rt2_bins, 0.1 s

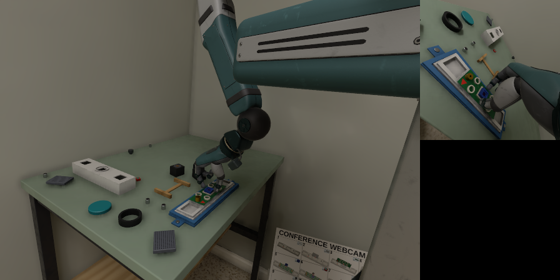R 346 62 844, 10 -19 -98, 89 46 0, 15, tips 15 26 124, 16 68 126, 6 43 73. Base. Camera -107 387 1133, 79 -55 -26, -55 -83 8

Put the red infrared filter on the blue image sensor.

0 128 127 132 128 128 128 214 128 128 128 128 128 128 128 128 128 128 128 128
